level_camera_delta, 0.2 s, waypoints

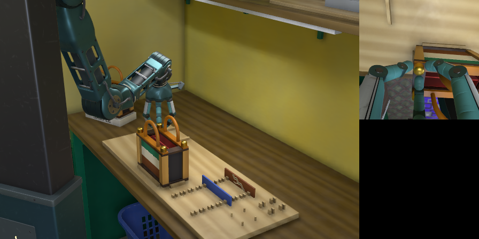R -74 650 1494, 0 100 0, 9 0 -100, 25, tips 0 -21 152, 18 10 152, -18 11 152. Base. Camera 813, 0 39 92, 100 1 0

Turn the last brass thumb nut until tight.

R500500500500500500501t500499500i500501500m500500500 B500500500
